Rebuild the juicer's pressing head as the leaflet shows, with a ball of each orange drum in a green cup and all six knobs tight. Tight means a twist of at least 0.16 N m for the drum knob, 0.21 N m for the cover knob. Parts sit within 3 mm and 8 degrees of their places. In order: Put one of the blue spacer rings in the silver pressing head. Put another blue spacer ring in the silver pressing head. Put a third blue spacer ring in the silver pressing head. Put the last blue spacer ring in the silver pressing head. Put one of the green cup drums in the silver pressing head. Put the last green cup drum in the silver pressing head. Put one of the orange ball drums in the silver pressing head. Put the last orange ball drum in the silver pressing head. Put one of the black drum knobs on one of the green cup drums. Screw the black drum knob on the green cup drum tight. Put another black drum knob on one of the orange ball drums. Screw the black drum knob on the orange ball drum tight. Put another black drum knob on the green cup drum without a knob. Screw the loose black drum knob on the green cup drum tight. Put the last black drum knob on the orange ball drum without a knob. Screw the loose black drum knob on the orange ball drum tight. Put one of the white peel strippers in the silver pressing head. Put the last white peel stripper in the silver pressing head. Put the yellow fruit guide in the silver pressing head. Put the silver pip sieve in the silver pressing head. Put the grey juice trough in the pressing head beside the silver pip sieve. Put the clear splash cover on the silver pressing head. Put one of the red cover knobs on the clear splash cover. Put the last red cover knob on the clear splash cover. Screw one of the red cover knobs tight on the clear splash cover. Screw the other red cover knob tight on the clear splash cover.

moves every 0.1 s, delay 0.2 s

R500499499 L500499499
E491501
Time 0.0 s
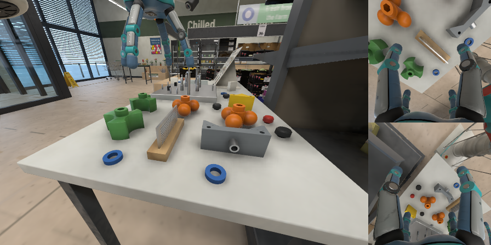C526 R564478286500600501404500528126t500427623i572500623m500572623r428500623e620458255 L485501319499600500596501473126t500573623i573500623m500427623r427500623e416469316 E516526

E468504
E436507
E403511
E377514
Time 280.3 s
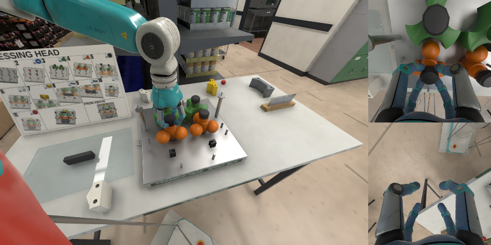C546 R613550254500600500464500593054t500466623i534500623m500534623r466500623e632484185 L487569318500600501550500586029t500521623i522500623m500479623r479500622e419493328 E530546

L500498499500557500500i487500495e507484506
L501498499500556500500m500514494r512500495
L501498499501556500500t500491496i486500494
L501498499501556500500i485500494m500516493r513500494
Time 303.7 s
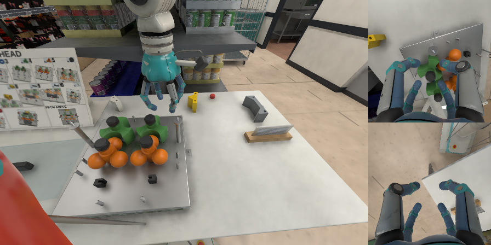C546 R613550254500600500463500593054t500466623i534500623m500534623r466500623e632485185 L486551317500600500555500416054t500534623i533500623m500466624r466500623e422468333 E530546

L501498499500501500500
hold
R499498497500501500500
hold
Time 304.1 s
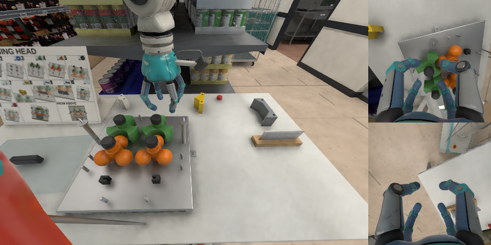C546 R613550254500600500463500593054t500466623i534500623m500534623r466500623e632485185 L486551317500600500554500416054t500534623i533500623m500466624r466500623e422468332 E530546

hold
hold
hold
hold
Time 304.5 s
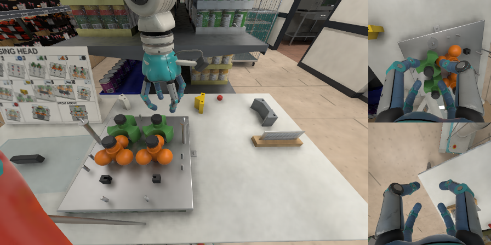C546 R613550254500600500464500593054t500466623i534500623m500534623r466500623e632485185 L486551317500600500554500416054t500534623i533500623m500466624r466500623e422468333 E530546

hold
hold
L496498503500498500500 B500500500
L490499508500496500500
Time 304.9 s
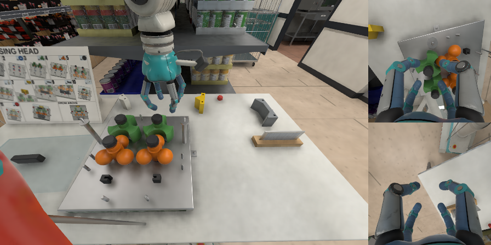C546 R613550254500600500464500593054t500466623i534500623m500534623r466500623e632485185 L486551317500600500554500416054t500534623i533500623m500466624r466500623e422468333 E530546

L482504518500492500500
L474509525500488500500
L467515532500485500500
L464519536500483500500t500501500i502500500m500498500r498500500
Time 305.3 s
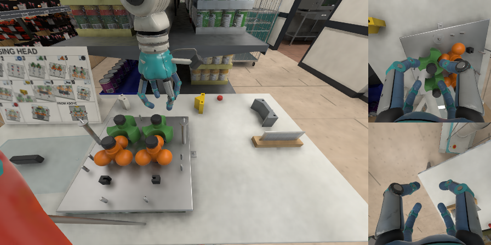C546 R613550254500600500464500593054t500466623i534500623m500534623r466500623e632485185 L482552321500600500559500419055t500534623i533500623m500466624r466500623e418467332 E530546

L462520538500482500500
L461520538501482500500t500501500
L460519536501483500500e481502492
L459518535500483500500t500503500i503500500m500498500r498500500e485503493
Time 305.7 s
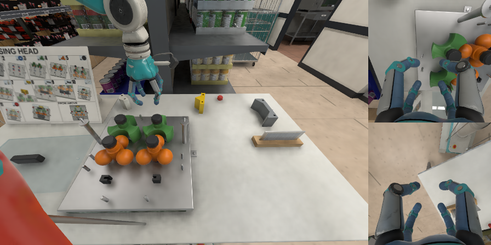C546 R613550254500600500464500593054t500466623i534500623m500534623r466500623e632485185 L468560336500600499577500436056t500535623i535500623m500465624r465500623e406469328 E530546

L458516535500482500500r498500500e486504493
L458514536500482499500e487505493
L457513536500482500500e490507494
L458512535501483500500e494509496
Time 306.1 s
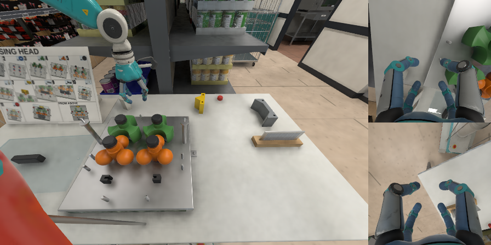C546 R613550254500600500464500593054t500466623i534500623m500534623r466500623e632485185 L450569352500600499591500458060t500537623i537500623m500463624r463500623e399471325 E530546

L462511531501484500500e498511498
L467511526500486500500e501512499
L478509517500491500500
L487507509501495500500
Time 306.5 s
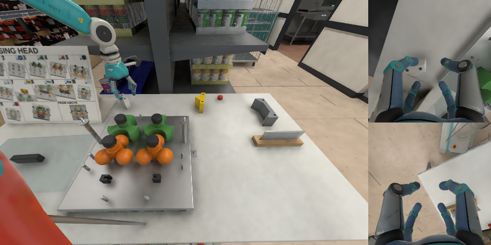C546 R613549254500600500464500593054t500466623i534500623m500534623r466500623e632485185 L432575367500600500599500483061t500538623i538500623m500463624r463500623e397475324 E530546

L495503504501497500500
hold
hold
hold
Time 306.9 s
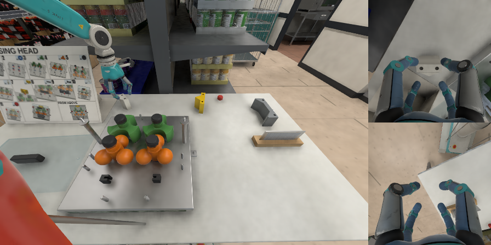C546 R613549254500600500464500593054t500466623i534500623m500534623r466500623e632485185 L426578372500600500600500493061t500538623i538500623m500463624r463500623e398478324 E530546

L500502499
L500507499
L499514499
L499517499500499500500
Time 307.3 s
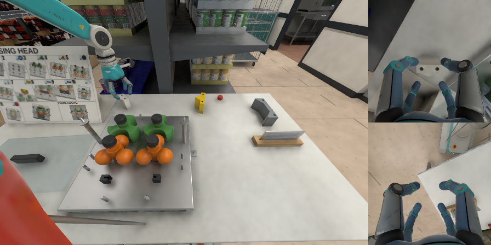C546 R613549254500600500464500593054t500466623i534500623m500534623r466500623e632485185 L426579372500600500600500493061t500538623i538500623m500463624r463500623e398479324 E530546

L500515499
L500510500500500500500
L500504500
hold
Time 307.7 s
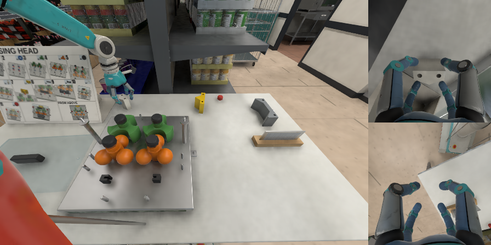C546 R613549254500600500464500593054t500466623i534500623m500534623r466500623e632485185 L426586372500600500600500494061t500538623i538500623m500463624r463500623e400484324 E530546

hold
Lt500491500i491500500m500509500r508500500
Lt500488500i488500500m500513500r512500500
Lt500488500i487500500m500513500r512500500
Lt500487500i487500500m500513500r512500500
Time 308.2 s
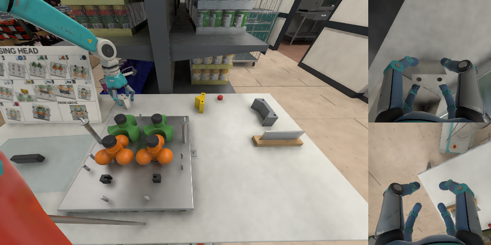C546 R613549254500600500464500593054t500466623i534500623m500534623r466500623e632485185 L426587372500600500600500493058t500536623i536500623m500464624r464500623e401485324 E530546

Lt500496499i495500499m500506498r505500499
Lt500490495i485500493m500516492r515500493
Lt500483490i475500485m500527484r526500485
Lt500479488i470500482m500531481r530500482
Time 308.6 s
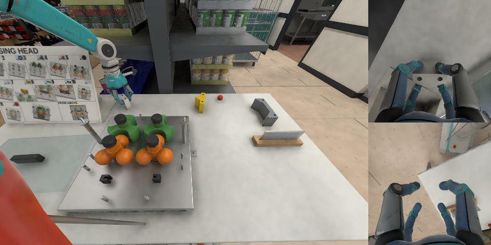C546 R613549254500600500464500593054t500466623i534500623m500534623r466500623e632485185 L426587372500600500600500493036t500524624i525500624m500475625r474500624e401485324 E530546

L500495499m500531481
L500490499m500532481r530500483
L500486500i471500483r531500482
L499484500t500480489i471500482m500533480r531500481
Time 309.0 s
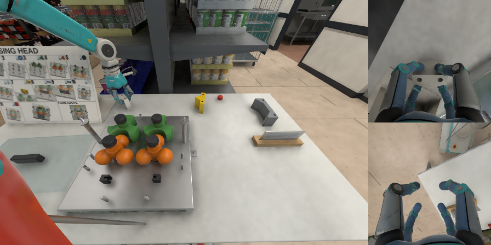C546 R613549254500600500464500593054t500466623i534500623m500534623r466500623e632485185 L426587372500600500600500493032t500522622i523500622m500476623r476500622e401485324 E530546

L499487500i470500482m500533479r532500481
L500493499
L500497499
hold
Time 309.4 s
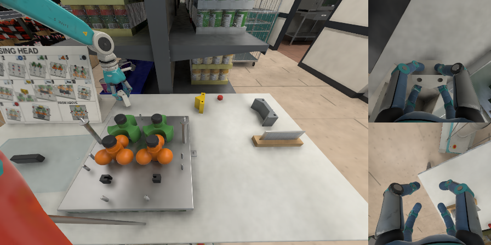C546 R613549254500600500464500593054t500466623i534500623m500534623r466500623e632485185 L426582372500600500600500493032t500522622i523500622m500476623r476500622e399481324 E530546

hold
L500491499500501500500
L501483497500502500500
L504474493500504500500
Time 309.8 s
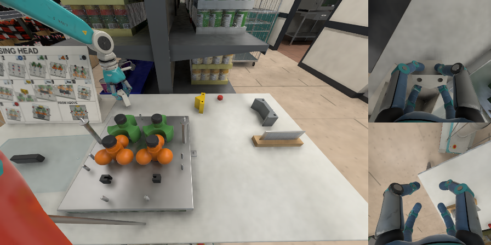C546 R613549254500600500464500593054t500466623i534500623m500534623r466500623e632485185 L426582372500600500600500493032t500522622i523500622m500476623r476500622e399481324 E530546

L508469488500505500500
L512469482500506500500i470499482m499533479r532499480
L516472476500506500500
L521475468500507500500
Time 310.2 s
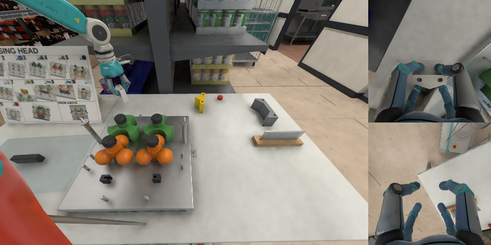C546 R613549254500600500464500593054t500466623i534500623m500534623r466500623e632485185 L428573369500600500599500488032t500522622i523500622m500476623r476500622e395474323 E530546

L526478462500508500500i470499482m499533479r532499480
L531481456500509500500i470499482m499533479r532499480e499486499
L534484451499510500500i470499482m499533479r532499480
L536485450499510500500i470498482m499533479r532498480
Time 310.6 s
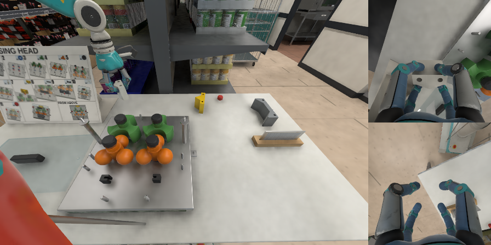C546 R613549254500600500464500593054t500466623i534500623m500534623r466500623e632485185 L437562357500600500597500478032t500522622i523500622m500476623r476500622e391466320 E530546

L538486450500510500500i470498482m499533479r532498480
L539485451500510500500i470498482m499533479r532498480
Re501500500 L541484452500510500500i470498482m499533479r532498480e524503514
L543483456500509500500i470498482m499534479r532498480e532505517
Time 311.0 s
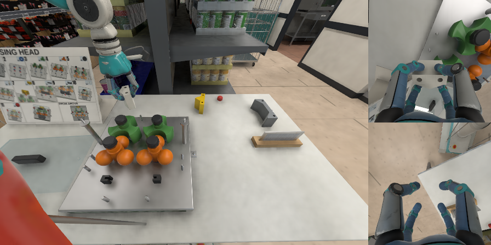C546 R613551254500600500464500593054t500466623i534500623m500534623r466500623e632485185 L452557336500600500593500464032t500522622i523500622m500476623r476500622e393464322 E530546

L544483458499509500500i470498482m499534479r532498480e538505518
L543486462499509500500i470498482m498533479r532498480
L540493464500509500500i470498482m498533479r532498480
L537501467500508499500i470498482m498533479r532498480
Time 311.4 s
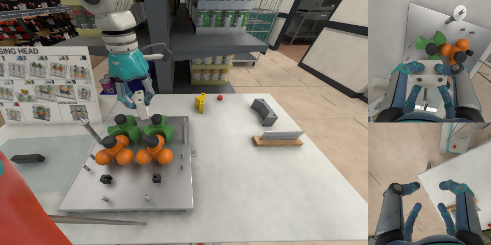C546 R613550254500600500464500593054t500466623i534500623m500534623r466500623e632484185 L471550317500600500587500451032t500522622i523500622m500476623r476500622e406465328 E530546

L533510469499507500500i470498482m498533479r532498480
L530519471499507500500i470498482m498533479r532498480
L526527473500508500500i470498482m498533479r532498480
L521532478500507499500i470497482m498533479r532498480
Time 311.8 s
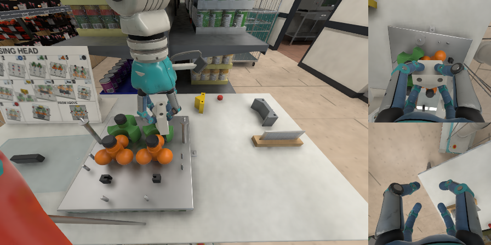C546 R613549254500600500464500593054t500466623i534500623m500534623r466500623e632484185 L487551303500600500581500441032t500522622i523500622m500476623r476500622e426472333 E530546

L515533483500506499500i470497482m498533479r532497480
L508527490500505500500i470497482m498533479r532497480
L503519496500503500500i470497482m498533479r532497480
L500508499i470497482m498533479r532497480
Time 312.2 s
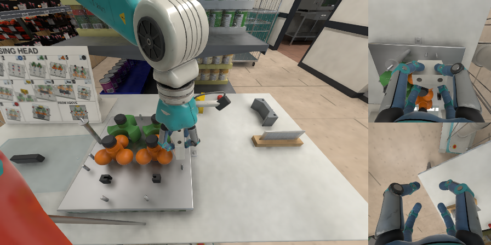C546 R613549254500600500464500593054t500466623i534500623m500534623r466500623e632484185 L496564294500600500574500433032t500522622i523500622m500476623r476500622e440485331 E530546

L499501499i470497482m498533479r532497480
Li470497482m498533479r532497480
Lt500481490i471497482m498533479r532497480
L500499500i471497483m498532480r531497481
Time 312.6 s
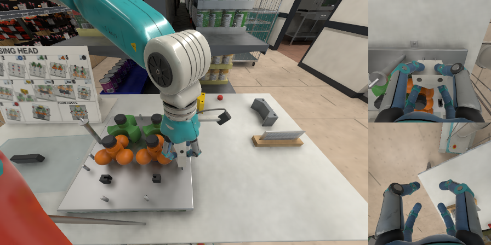C546 R613549254500600500464500593054t500466623i534500623m500534623r466500623e632484185 L497570293500600499572500431032t500522622i523500622m500476623r476500622e441489330 E530546

L500502500t500482491i473497484m498531481r530497482
L500506500t500483491i473497485m498530482r529497483e503501499
L500508500t500483492i474497486m497530483r529497484
L500509500t500484492i475497486m497529483r528497484
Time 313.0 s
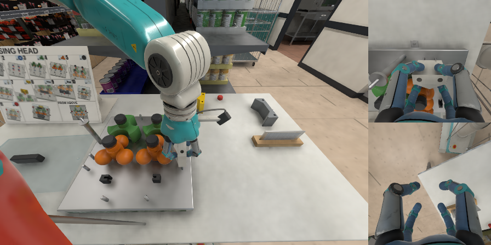C546 R613549254500600500464500593054t500466623i534500623m500534623r466500623e632484185 L497571293500600499572500431032t500522622i523500622m500476623r476500622e441489330 E530546

L499512499i475497486m497529483r528497484
L500513499i475497486m497529483r528497484
L500513500i476496487m497529484r528497485
L500510500t500485493i476496487m497529484r527497485
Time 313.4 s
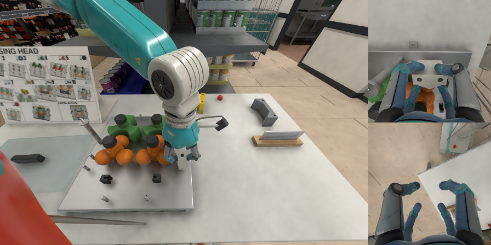C546 R613550254500600500464500593054t500466623i534500623m500534623r466500623e632484185 L497576293500600499572500431032t500522622i523500622m500476623r476500622e442492329 E530546

L500505499i476496487m497529484r527497485
Li476496487m497528484r527496485
Li476496487m497528484r527496485
Li476496487m497528484r527496485
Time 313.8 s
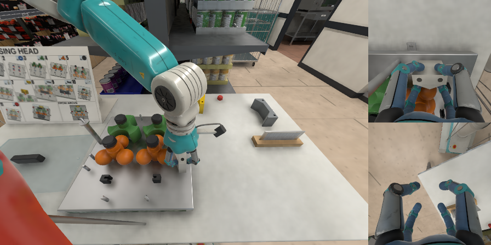C546 R613550254500600500464500593054t500466623i534500623m500534623r466500623e632484185 L497580293500600499572500431032t500522622i523500622m500476623r476500622e443494328 E530546

Lt500488495i482498491m498522489r521498490
Lt500496499i493499498m499508498r508499498
L500498500t500501500i501500500m500499500r499500500
Lt500502500i502500500m500498500r498500500
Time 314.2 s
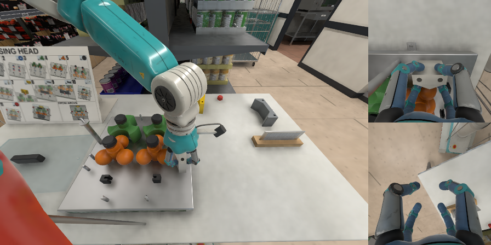C546 R613550254500600500464500593054t500466623i534500623m500534623r466500623e632484185 L497580293500600500572500431033t500522622i523500622m500476623r476500622e443494328 E530546

L500497499t500503500i503500500m500497500r498500500
L499491499t500504500i504500500m500497500r497500500
L499482499t500505500i505500500m500496500r497500500
L499468499t500507500i507500500m500494500r494500500
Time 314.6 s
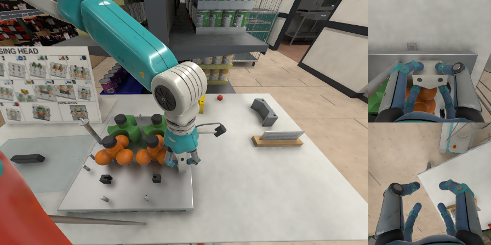C546 R613550254500600500464500593054t500466623i534500623m500534623r466500623e632484185 L497580293500600499572500431038t500525622i525500622m500473623r473500623e442494328 E530546

L500457499501499500500r496500500
L499456500501498500500r497500500
L499463499500498500500t500502501
L499477499
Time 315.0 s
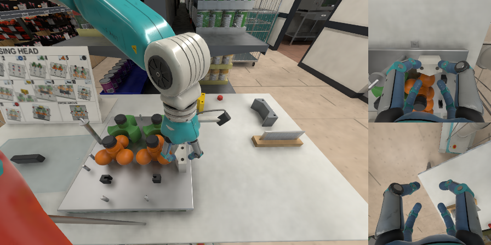C546 R613550254500600500464500593054t500466623i534500623m500534623r466500623e632484185 L497568293500600500572500431051t500532623i531500623m500468623r468500623e441487331 E530546

L500486499500499500500
L500483499i501500501
L499477499500499500500
L498482499
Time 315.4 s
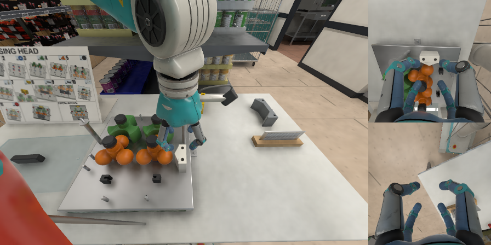C546 R613550254500600500464500593054t500466623i534500623m500534623r466500623e632484185 L497558293501600500574500433054t500534623i533500623m500466623r467500623e441481332 E530546

L499491499500499500500
hold
hold
hold
